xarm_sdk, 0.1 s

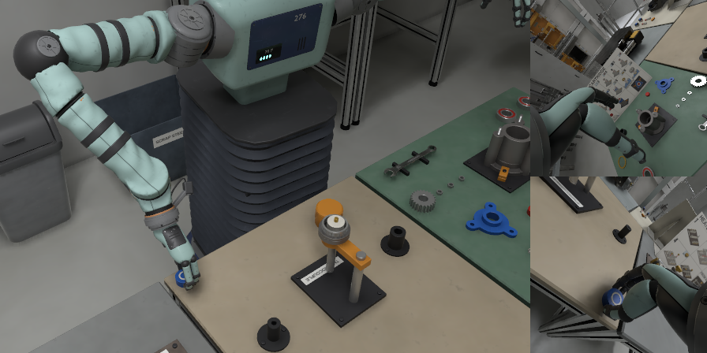R 408 -414 17, 0 0 -100, 100 0 0, 29, tips 13 19 104, 18 60 105, 3 61 105. L 372 388 351, 0 0 -100, -100 0 0, 81, tips 13 10 103, 18 -89 104, 3 -90 105. Base. Camera 1123 -684 925, -64 40 -66, 53 85 1
right.set_servo_cartesian([407.9, -414.1, 16.5, -179.8, -0.2, 89.9])
right.set_gripper_position(301)
right.move_thumb(13.1, 19.2, 104.1)
right.move_index(18.4, 59.7, 105.0)
right.move_middle(3.0, 61.1, 105.2)
left.set_servo_cartesian([371.6, 388.4, 350.7, 179.9, 0.0, -90.1])
left.set_gripper_position(850)
left.move_thumb(12.7, 10.3, 103.3)
left.move_index(17.8, -89.0, 104.3)
left.move_middle(3.5, -89.5, 105.2)
base.move(0.0, 0.0, 0.0)

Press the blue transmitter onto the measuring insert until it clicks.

right.set_servo_cartesian([409.4, -413.2, 22.1, -179.8, -0.2, 89.9])
right.set_gripper_position(143)
right.move_thumb(14.1, 39.3, 99.1)
right.move_index(17.4, 47.7, 102.0)
right.move_middle(3.2, 53.3, 103.2)
left.set_servo_cartesian([371.7, 388.2, 350.8, 179.9, -0.1, -90.1])
